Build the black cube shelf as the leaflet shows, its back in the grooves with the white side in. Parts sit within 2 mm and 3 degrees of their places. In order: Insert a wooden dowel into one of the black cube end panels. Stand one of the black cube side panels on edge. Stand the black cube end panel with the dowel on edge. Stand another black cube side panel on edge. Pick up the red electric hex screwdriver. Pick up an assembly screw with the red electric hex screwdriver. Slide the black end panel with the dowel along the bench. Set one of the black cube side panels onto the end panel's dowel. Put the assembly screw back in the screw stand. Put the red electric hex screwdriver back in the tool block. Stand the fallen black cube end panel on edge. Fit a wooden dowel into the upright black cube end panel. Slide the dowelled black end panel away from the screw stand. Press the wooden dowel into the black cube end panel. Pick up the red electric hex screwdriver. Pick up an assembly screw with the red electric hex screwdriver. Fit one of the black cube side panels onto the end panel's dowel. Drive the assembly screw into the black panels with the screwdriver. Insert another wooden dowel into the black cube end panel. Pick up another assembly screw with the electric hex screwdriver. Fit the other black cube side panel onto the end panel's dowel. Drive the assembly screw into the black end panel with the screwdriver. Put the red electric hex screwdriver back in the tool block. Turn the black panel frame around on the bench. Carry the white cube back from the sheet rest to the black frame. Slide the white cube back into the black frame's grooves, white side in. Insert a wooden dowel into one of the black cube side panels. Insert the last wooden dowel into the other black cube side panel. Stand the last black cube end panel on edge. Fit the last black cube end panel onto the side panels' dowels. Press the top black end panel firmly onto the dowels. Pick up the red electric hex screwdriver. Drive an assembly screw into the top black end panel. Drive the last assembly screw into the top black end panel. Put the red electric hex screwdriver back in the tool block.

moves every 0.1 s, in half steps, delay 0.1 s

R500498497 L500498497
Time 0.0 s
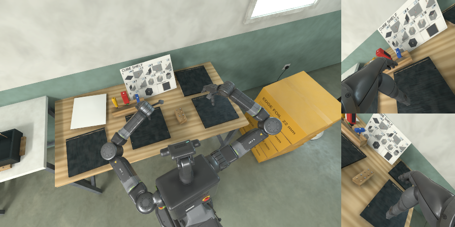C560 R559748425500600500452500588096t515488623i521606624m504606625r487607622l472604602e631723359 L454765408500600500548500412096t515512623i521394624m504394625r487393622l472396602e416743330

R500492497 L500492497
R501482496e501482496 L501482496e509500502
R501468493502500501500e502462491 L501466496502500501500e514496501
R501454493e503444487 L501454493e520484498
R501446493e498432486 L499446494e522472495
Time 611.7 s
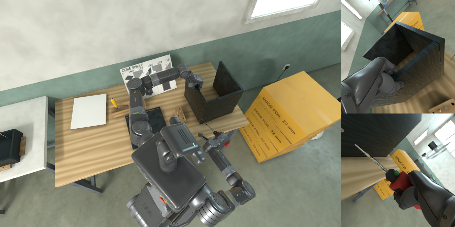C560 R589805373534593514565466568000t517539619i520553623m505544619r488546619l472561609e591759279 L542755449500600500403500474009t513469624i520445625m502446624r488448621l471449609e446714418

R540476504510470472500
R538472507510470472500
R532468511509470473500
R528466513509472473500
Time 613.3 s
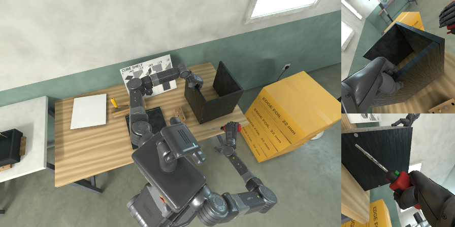C560 R603780390555546570463438570000t517539619i520553622m505544619r488546619l471561609e608743270 L542755449500600500403500474009t513469624i520445625m502446625r488448621l471449609e446714418

R474466523509470473500l501497500
R471464523509470473500
R470468522507470472500e508472525
R468468520507470472500e510466532
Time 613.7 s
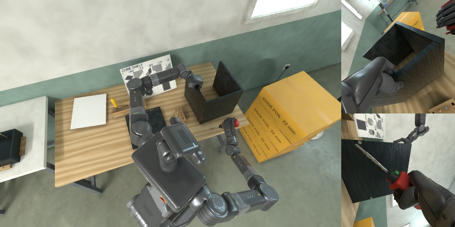C560 R597774395548532582440444557000t517539619i520552622m505544619r488546619l472561610e609740272 L542755449500600500403500474009t512469624i520445625m502446625r488448621l471449609e446714418

R465468521507470472500e509462533
R462472518509472473500e508464535
R459472516507472472500e507462536
R454478512507470472500
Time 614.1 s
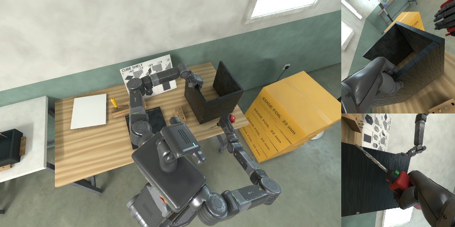C560 R590768400536519591421454541000t517539619i520552622m505544619r488546619l472561610e610733278 L542755449500600500403500474009t513469624i520445625m502446624r488448621l471449609e446714418

R452478512507470472500
R448482510507470472500
R444482509506470474500
R444486506506470474500
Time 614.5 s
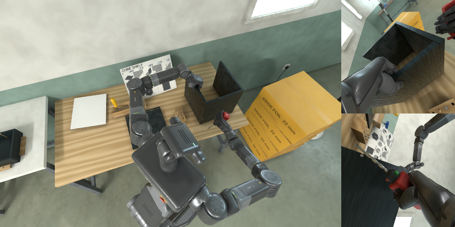C560 R580764403520509598407470521000t517539619i520553622m505544619r488546619l472561610e611727285 L542755449500600500403500474009t513469624i520445625m502446625r488448621l471449609e446714418

R444486506507470472500
R442486505507470472500
R441484506507470472500
R448486507504474475500
